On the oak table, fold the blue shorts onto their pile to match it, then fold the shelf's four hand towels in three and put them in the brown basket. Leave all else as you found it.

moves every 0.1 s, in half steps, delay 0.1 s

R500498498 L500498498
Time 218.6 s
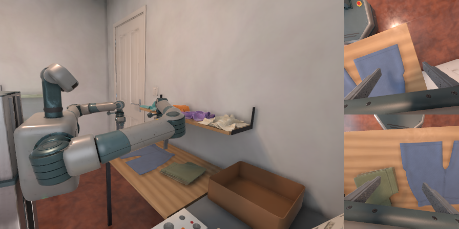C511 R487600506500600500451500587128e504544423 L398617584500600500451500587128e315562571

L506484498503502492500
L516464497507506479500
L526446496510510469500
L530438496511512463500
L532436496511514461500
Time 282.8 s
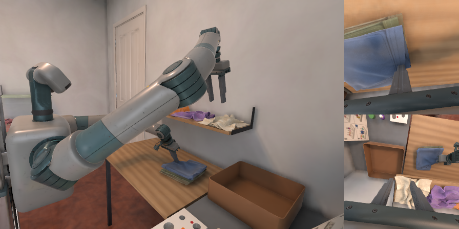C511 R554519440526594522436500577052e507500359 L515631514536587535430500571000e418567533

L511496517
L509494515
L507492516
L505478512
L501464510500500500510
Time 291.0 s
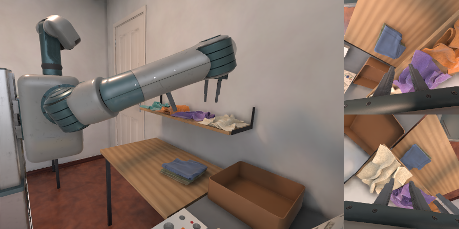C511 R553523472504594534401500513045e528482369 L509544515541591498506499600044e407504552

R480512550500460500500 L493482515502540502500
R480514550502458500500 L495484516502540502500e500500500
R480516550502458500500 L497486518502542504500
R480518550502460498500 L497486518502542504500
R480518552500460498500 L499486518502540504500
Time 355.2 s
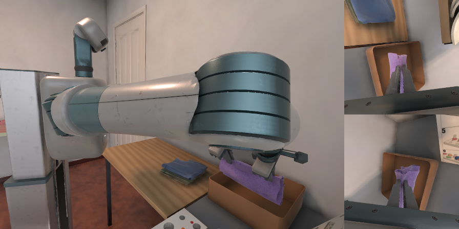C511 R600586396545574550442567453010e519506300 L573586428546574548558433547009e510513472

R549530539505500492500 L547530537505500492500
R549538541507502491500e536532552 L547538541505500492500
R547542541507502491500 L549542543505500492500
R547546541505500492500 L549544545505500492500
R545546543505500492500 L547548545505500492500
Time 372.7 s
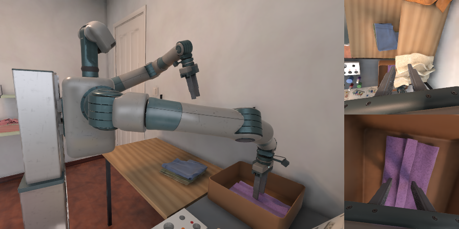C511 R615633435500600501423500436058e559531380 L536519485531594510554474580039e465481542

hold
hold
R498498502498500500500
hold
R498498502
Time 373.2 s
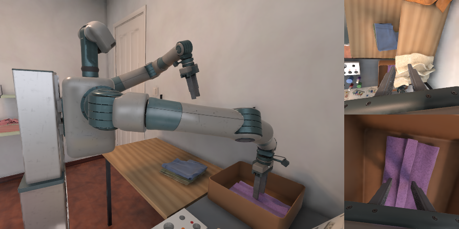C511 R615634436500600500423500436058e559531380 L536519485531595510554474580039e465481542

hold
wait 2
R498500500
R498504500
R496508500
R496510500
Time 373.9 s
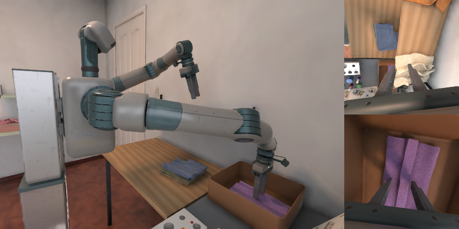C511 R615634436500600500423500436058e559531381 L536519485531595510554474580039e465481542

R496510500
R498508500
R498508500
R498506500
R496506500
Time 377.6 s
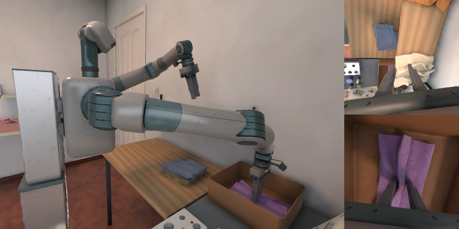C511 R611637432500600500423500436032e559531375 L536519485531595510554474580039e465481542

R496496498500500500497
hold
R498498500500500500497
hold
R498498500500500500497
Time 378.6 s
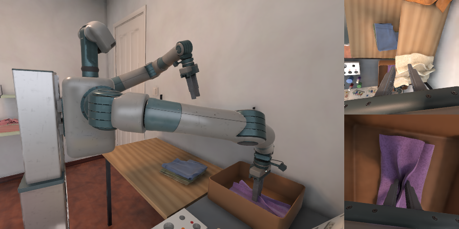C511 R611637432500600501423501436018e559531374 L536519485531595510554474580039e465481542

R496496500500500500497
hold
R498498500498500500497
hold
R498498500500500500497
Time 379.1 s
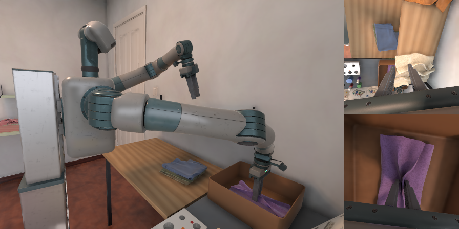C511 R610637432500600500423500436016e559531375 L536519485531595510554474580039e465481542

hold
R496496498500500500497
R496496500
R496496500500500500497
R498498500
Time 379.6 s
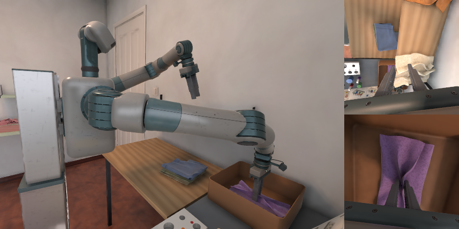C511 R610637432500600500423500436015e559531375 L536519485531595510554474580039e465481542

R498498500500500498497
hold
hold
R496496500500500500500
R498496500500500500511
R500496504
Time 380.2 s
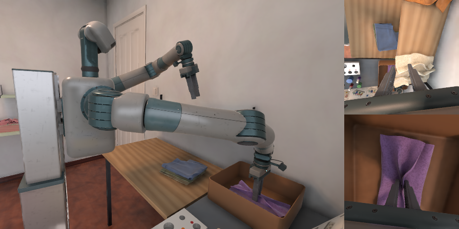C511 R610637432500600500423500436015e559531375 L536519485531595510554474580039e465481542

R504496506500500500514
R507494508
R506492506
R502488504
R498482502
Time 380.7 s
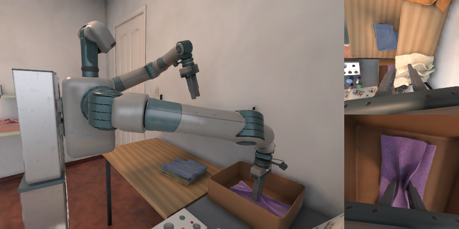C511 R612636433500600500423500436032e559532376 L536519485531595510554474580039e465481542

R498478502
R498480500
R498484500
R496490498500500500497
R492494497
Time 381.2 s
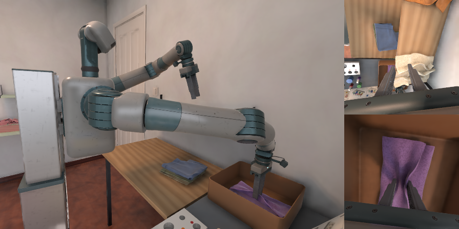C511 R612633433500600500423500436032e559530376 L536519485531595510554474580039e465481542

R490496495500500500497e500496502
R489496493
R489496493500500500497
R489498493
R490498495500500500497
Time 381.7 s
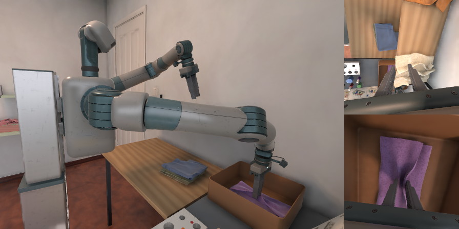C511 R611633432500600500423500436023e559528374 L536519485531595510554474580039e465481542

hold
R494496498500500500497
R496496500
R496496500500500500497
hold
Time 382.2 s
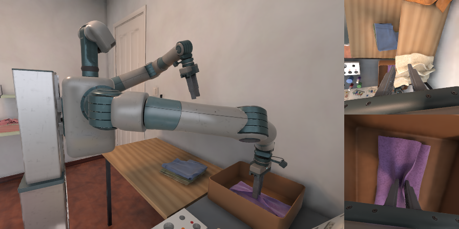C511 R610633432500600501423500436014e559528373 L536519485531595510554474580039e465481542

R496498498500500500497
hold
R498498498500500498497
hold
R498496500500500500497
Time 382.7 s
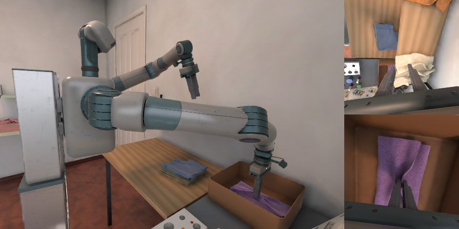C511 R610633431500600501423500436007e559528373 L536519485531595510554474580039e465481542

hold
hold
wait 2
R496498500500500498506
hold
hold
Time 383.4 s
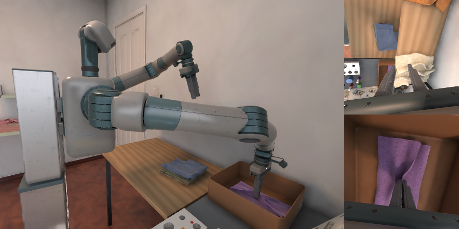C511 R610633432500600501423500436003e559528373 L536519485531595510554474580039e465481542

hold
R498496500
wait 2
R492488495
R485482491502500498500
R479478486504500496500
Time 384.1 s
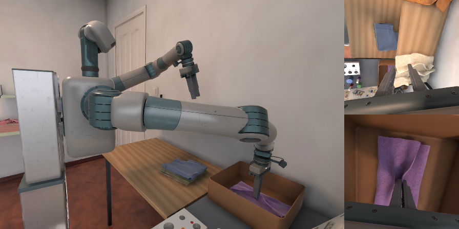C511 R609633431500600501423501436003e559528372 L536519485531595510554474580039e465481542

R477482486504500494500
R477488484504500496500
R477492486504500496500
R477496484504500498500
R475498484504500496500e498490474
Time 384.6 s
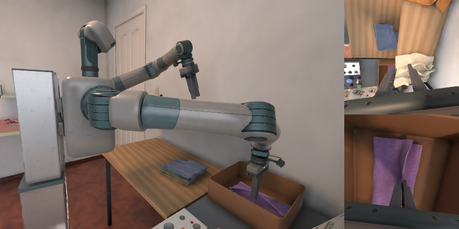C511 R605630428504600503423505436003e559524364 L536519485531595510554474580039e465481542

R475502482504500496500
R475506482504500496500
R475510484
R475512484504500498500
R481510489
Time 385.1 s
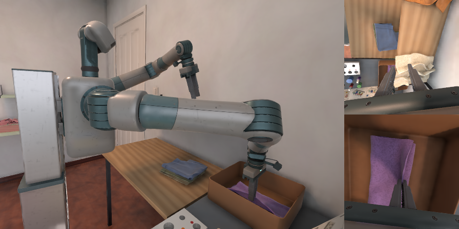C511 R600632424507600506423509436003e558522357 L536519485531595510554474580039e465481542

hold
hold
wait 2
R498498500500500498510
R498498500500500498522
hold
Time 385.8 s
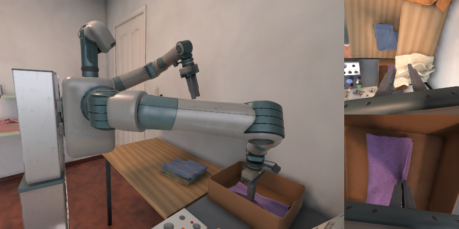C511 R599633423507600507423510437012e557523354 L536519485531595510554474580039e465481542

R496496498500500498512
hold
R494496496
R489494493
R485494489
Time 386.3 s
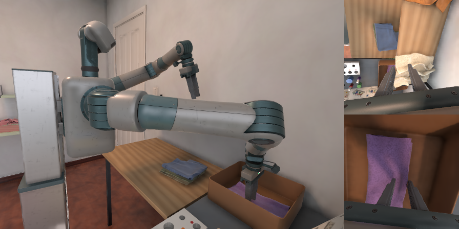C511 R599633423508599507423511437037e557522354 L536519485531595510554474580039e465481542

R483490489
R485484491
R492468495
R496452498500500500496
R498430502e498466494
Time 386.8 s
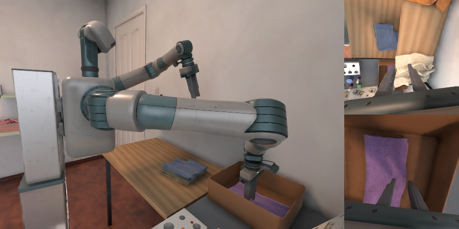C511 R596631421508599507423511437037e557521350 L536519485531595510554474580039e465481542

R498412502e495456490
R500392504e493448488
R500384504e493450490
R500412504e493462492
R498452502
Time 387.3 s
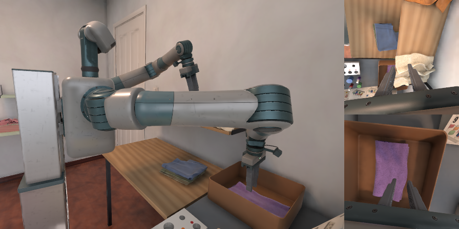C511 R597612421509599507423511437033e555511347 L536519485531595510554474580039e465481542

hold
hold
hold
hold
hold
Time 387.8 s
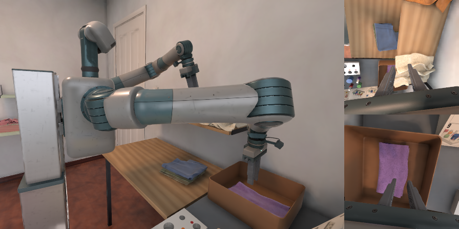C511 R597607422508599507423511437033e555509346 L536519485531595510554474580039e465481542

hold
R496498500
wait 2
R473464488508506499500 L501500518494492502500
R450432478516512499500 L504500534486484505500
R434406469522516500500 L507502546482478505500
R430398471524516500500e454478399 L509500547480476505497
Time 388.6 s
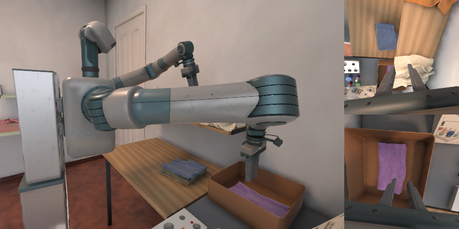C511 R592600419509599512421514440033e553507340 L537520488529595507550479584039e464482543

R432400475524516502500e451482401 L513504547480474505500
R438402478524516502500 L517506545480474507500
R444406480524516502500 L521508541480476507500
R453406483522518504500 L523506536482476505500
R457408489519522507500 L528506530486474503500
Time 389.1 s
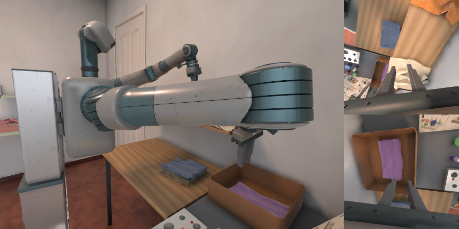C511 R580580414512595528415524454033e542504319 L541521497523597498534494594036e463487547

R462408497513526509500 L530508528490472501500
R462406507507532512500e487468491 L534510526494470500500
R459404517505536516500 L536510525498468498500
R454400529503538518500 L538512525500468498500
R451402538501538518500 L538514525500468496497
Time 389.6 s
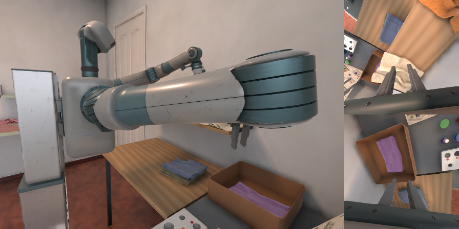C511 R572560415512594533405520476033e536501312 L548523503523597497513500599036e465489546

R447404546501538518500 L540516525500468496500
R446410554501538516500e512432553 L540518525500468496500
R444420560501538516500e513432561 L540520525502468496500
R445434564501538518500e511432565 L538522525502468498500
R449452568501538518500 L538522527502468498500
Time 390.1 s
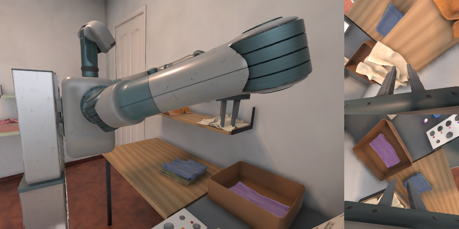C511 R561542425509595531400509504033e538488320 L558527508524597502490500600033e468490543

R453468572501538516500 L540522525500468498500
R458482579501536510500 L544522525500472496500e526506470
R460492587500536506500 L546524527500476498497
R465496601502534502500e512444603 L548526527502478498500
R468498611502534500500e511444618 L550528526502478498500
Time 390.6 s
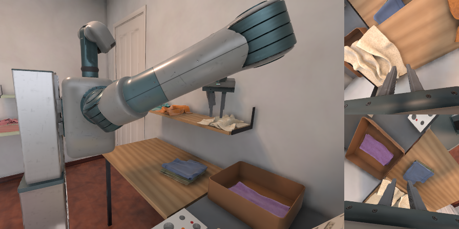C511 R553537442510595529405500531033e540476335 L567532513524597507469500595030e473491537

R473500618502534500500e506444630 L552530524502478498500
R477502622502534500500 L550530522500478498500
R481502620502534500500 L545534519500478498500
R482504614502534500500 L539536515502480498500
R485514601502530500500e491476623 L531538510502482498500
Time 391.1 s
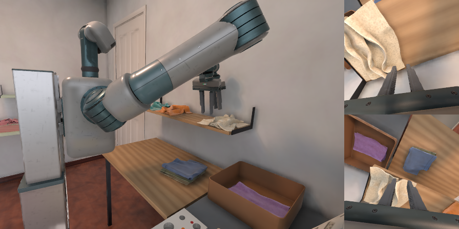C511 R549537467516595526416500554033e541465362 L579540518523597511454500589030e481494527

R489532591500524498500 L523540506502486498500
R492558583500518498500 L516544503500490500500
R495574573502514498500 L512546499500492500500
R498562550502510500500 L506534500
R498534524
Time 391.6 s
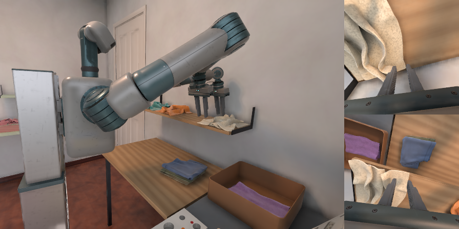C511 R547547485521595523426500567033e541463386 L584549519521597513447500585030e486500520

hold
hold
L494498498
hold
hold
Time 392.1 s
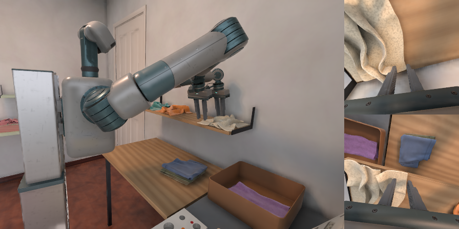C511 R547550487521595523427500568033e541464389 L584550519522597514446500584030e486501520

hold
R498500500 L496498500
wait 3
R500500500 L496500498
R502506494 L495508490
R505512490 L497516482
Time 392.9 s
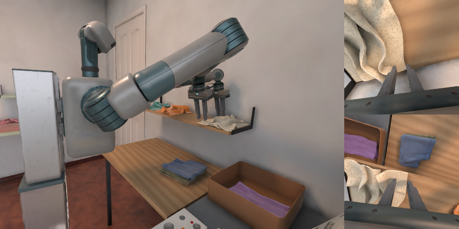C511 R548550487521595523426500568033e541465389 L584550519521597514446500584030e486501520

R503514490 L497524484
R502510494 L497524490
L496518496
L496512500500500498497
L496508500
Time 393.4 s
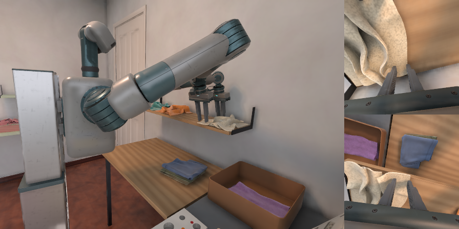C511 R549553485521595523426500568033e543466388 L584555516521597514446500584030e486504521

R498500498 L496508500500500500500
R498502500
R498504500 L496506500
hold
R498502500
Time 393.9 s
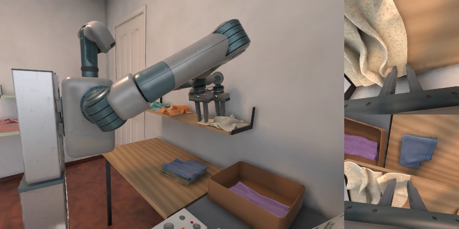C511 R549553485521595523426500568033e543466388 L584555516522597514446500584027e486504521

hold
R498502500500500500497 L496506500500500500497
hold
R498500500500500500497
R498500500 L496504500
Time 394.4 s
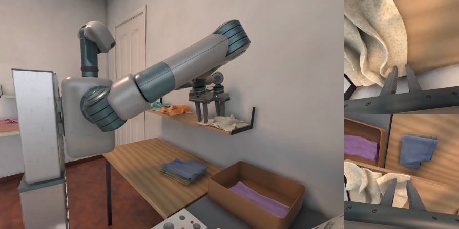C511 R549554485521595523426500568030e543467388 L584555516522596514446500584024e486504521

R498502500500500500497 L496504500500500502495
L496506500
R498502500500500500497 L496506500500500502496
hold
R498502500500500500497
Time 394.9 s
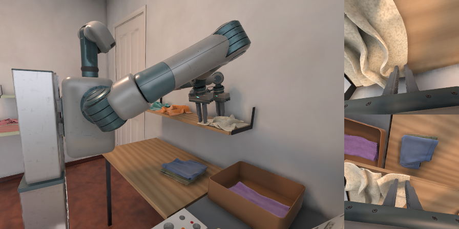C511 R549554485521595523427500568021e543467388 L584555516522597514446500584017e486504521

hold
R498502502
R498502502
hold
R498504500
hold
hold
R498502500
hold
hold
hold
R498504502
hold
hold
R498502500
hold
hold
R498504500
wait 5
R498502502
hold
hold
R498504500
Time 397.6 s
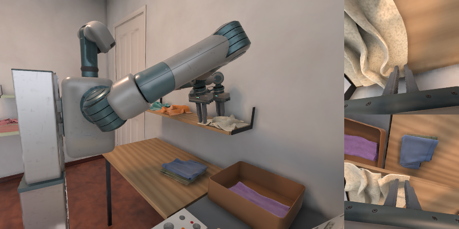C511 R549555485521595523427500568019e543467388 L584555516522597514446500584017e486504520

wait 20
R498502500500500500497 L496506502500500500495
hold
R498504502500500500497
hold
R498504502500500500497 L494506502500500500497
